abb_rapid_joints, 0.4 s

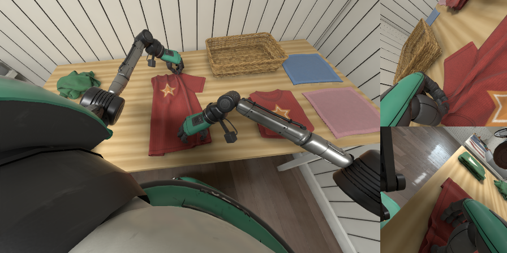R joints 63 15 -83 96 86 -65 -51, 302 131 16, -1 2 -100, -55 83 2, 52, tips 15 13 124, 21 79 125, 4 82 125, -13 80 122, -28 81 109. L joints 44 35 -8 62 65 -74 -72, 614 380 40, 19 9 -98, -55 83 -3, 0, tips 14 -44 121, 17 -58 125, 4 -54 123, -12 -52 122, -27 -53 110. Torso joints 256. Base. Head 26 54. Camera 111 31 492, 43 25 -87, 43 -90 -5
T_ROB_R: MoveAbsJ [62.6,15.0,-82.6,96.3,86.0,-65.0,-51.0], vmax, fine, tool0;
T_ROB_R: g_MoveTo 52.0;
T_ROB_R: Set_thumb [15.0,13.4,124.4];
T_ROB_R: Set_index [21.0,79.1,125.0];
T_ROB_R: Set_middle [3.8,81.9,124.8];
T_ROB_R: Set_ring [-12.8,79.7,121.7];
T_ROB_R: Set_little [-27.7,81.4,109.4];
T_ROB_L: MoveAbsJ [43.9,35.2,-8.4,61.6,65.0,-74.2,-72.2], vmax, fine, tool0;
T_ROB_L: g_MoveTo 0.0;
T_ROB_L: Set_thumb [14.4,-44.2,121.5];
T_ROB_L: Set_index [16.6,-57.5,124.9];
T_ROB_L: Set_middle [4.4,-54.5,123.5];
T_ROB_L: Set_ring [-12.3,-52.0,121.7];
T_ROB_L: Set_little [-27.4,-53.2,109.5];
Set_torso [256.3];
Set_base [0.0,0.0,0.0];
Set_head [25.7,54.3];

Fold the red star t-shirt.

T_ROB_R: MoveAbsJ [61.9,14.8,-82.7,96.0,86.0,-64.5,-51.4], vmax, fine, tool0;
T_ROB_R: g_MoveTo 5.7;
T_ROB_R: Set_thumb [16.7,41.1,120.1];
T_ROB_R: Set_index [20.0,61.1,122.0];
T_ROB_R: Set_middle [4.3,67.6,123.3];
T_ROB_R: Set_ring [-12.8,67.1,121.7];
T_ROB_R: Set_little [-27.8,69.3,109.4];
T_ROB_L: MoveAbsJ [44.0,35.1,-8.5,61.6,65.0,-74.2,-72.2], vmax, fine, tool0;
T_ROB_L: Set_thumb [19.1,-68.1,108.7];
T_ROB_L: Set_index [19.6,-38.9,117.2];
T_ROB_L: Set_middle [4.4,-48.8,120.5];
T_ROB_L: Set_ring [-12.3,-52.2,121.7];
Set_base [0.0,0.1,0.0];
